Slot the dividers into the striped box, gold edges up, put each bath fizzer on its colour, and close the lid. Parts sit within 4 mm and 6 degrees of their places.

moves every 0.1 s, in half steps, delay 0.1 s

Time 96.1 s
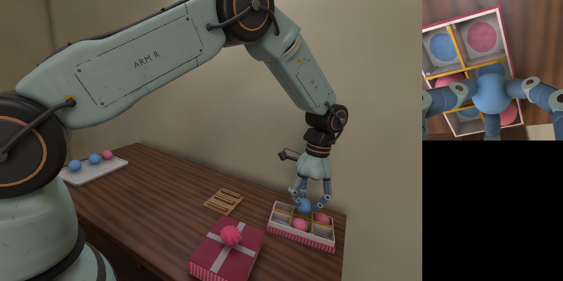C519 R571594383499600500594501535033t500475646i521512646m479512646e506482354

R498520501
R500510500
R500504500
hold
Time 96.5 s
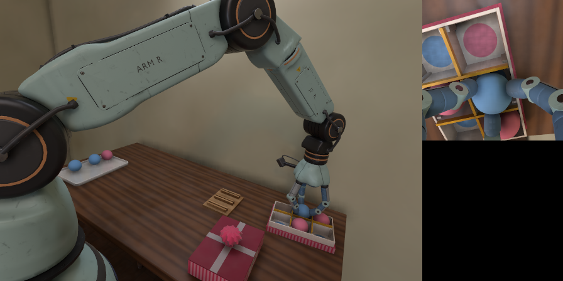C519 R571598383499600500594501535033t500475646i521512646m479512646e507484354

hold
Rt500507497i492495497m508495497
Rt500502499i497498499m503498499
Rt500499500i501501500m499501500
Rt500498500i502501500m498501500
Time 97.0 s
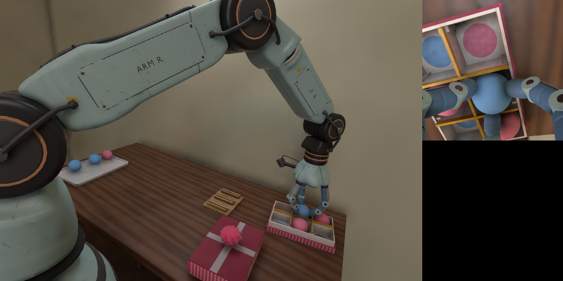C519 R571599383499600500594501535033t500474646i521512646m479512646e507484354

hold
Ri502501500
Ri502501500m499501500
Rt500499500i502501500m499501500
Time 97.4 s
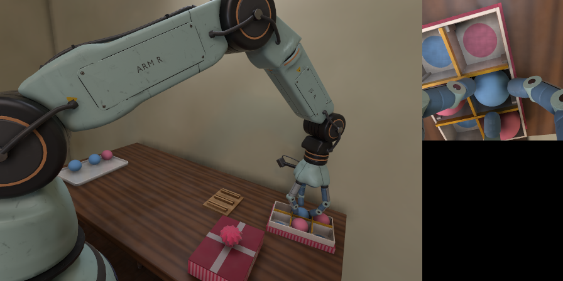C519 R571599383499600500594501535037t500472646i523513646m477513646e507484354

hold
hold
hold
R500498500m499501500
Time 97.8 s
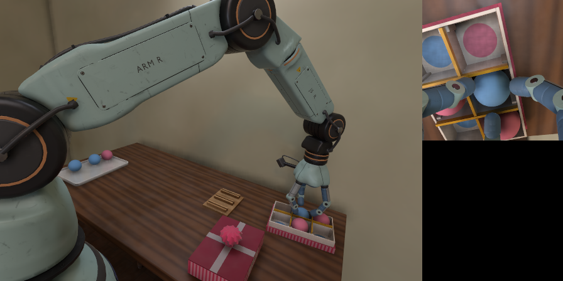C519 R571599383499600500594501535040t500471646i525514646m476514646e507484354

R494482502
R484466508500502500500
R455466522
R426476535
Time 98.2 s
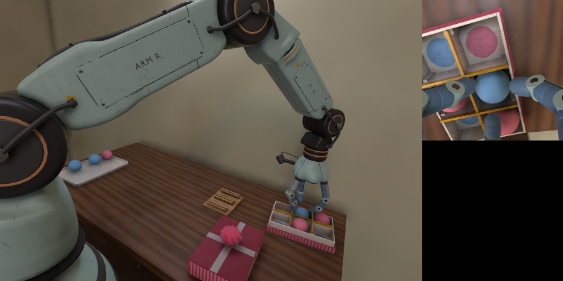C519 R569594384499600500594501534041t500471646i525514646m475514646e503479355

R408488544
R400496547501502502500
R400500547
R402500547
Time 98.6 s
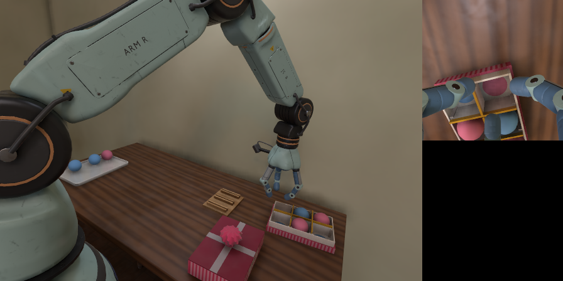C519 R551592393499600500594501534041t500471646i525514646m475515646e495472358

R400500547500502500500
R399500550
R399500550
R399500548
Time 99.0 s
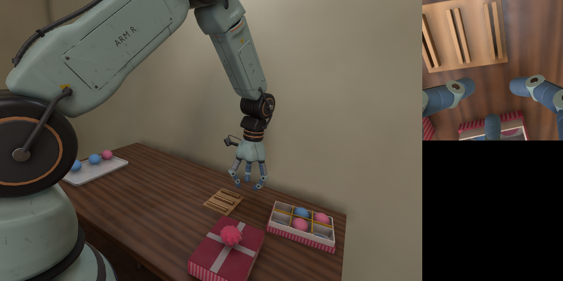C519 R529591403500600500595500532041t500471646i525514646m475515646e484466363

R400500547501502502500
R402500547
R400500547
R400500547501502502500
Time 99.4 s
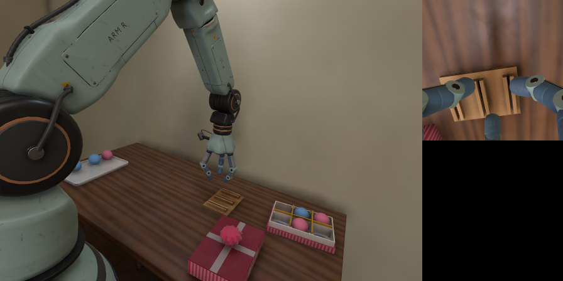C519 R507591414500600500595500532041t500471646i525514646m475515646e473463368

R400500547
R401500549
R399500548
R399500548501502502500
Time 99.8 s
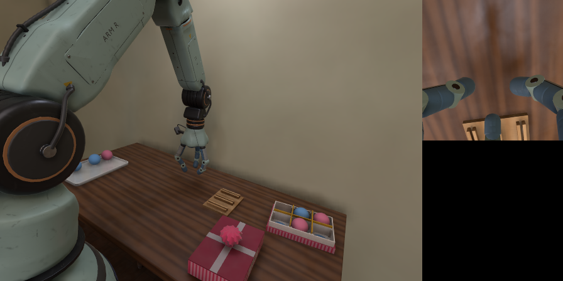C519 R482591426500600500595500531041t500471646i525514646m475515646e461462374

R399500548
R399500548
R399500548
R400500547501502502500
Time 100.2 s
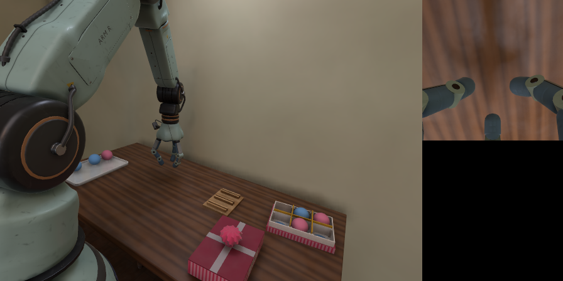C519 R460591436500600500595500530041t500471646i525514646m475515646e451464379

R399500548
R399498550
R399500548500502500500
R400500547
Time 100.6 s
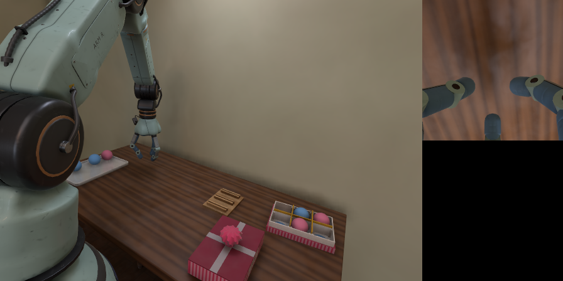C519 R441591446499600500596501529041t500471646i525514646m475515646e443467384

R400500547
R400500547501502502500
R400500547
R400500547
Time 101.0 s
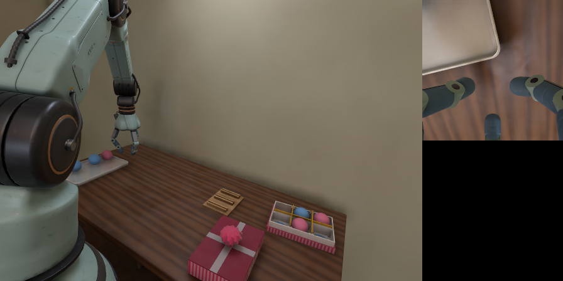C519 R419591456500600499596500527041t500471646i525514646m475515646e432474389

R406502545
R413506542503502501500
R437512531
R460518520
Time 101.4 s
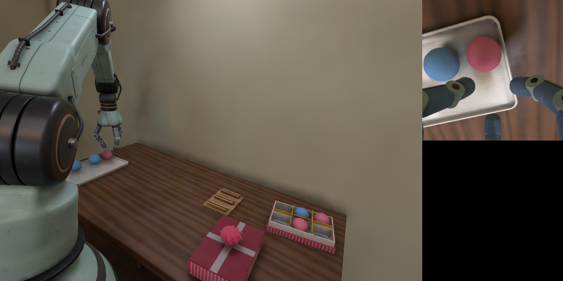C519 R398592466500600499596500527041t500471646i525514646m475515646e421484395

R484514508
R496504501
hold
hold
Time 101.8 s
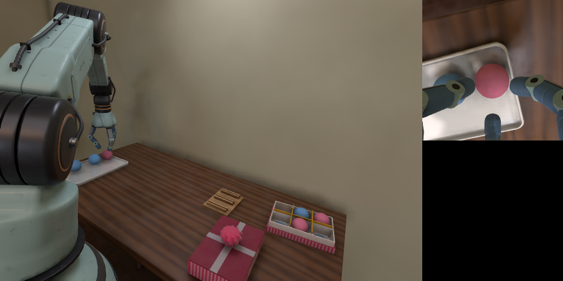C519 R393595468500600500596500526041t500471646i525514646m475515646e418489396

R501516502t500499500i501501500m499500500
R501530502
R500534500
R500528500
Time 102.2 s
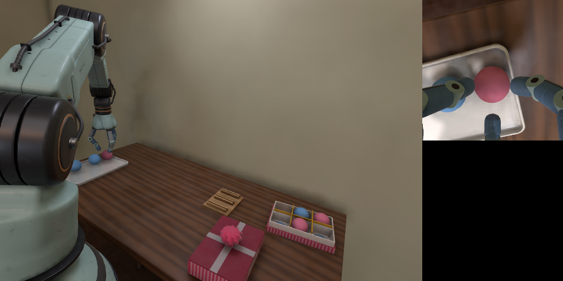C519 R393598469499600500596501526042t500471646i525514646m475515646e417491397

R500516500
hold
hold
hold
Rt500504500i496498500m504498500
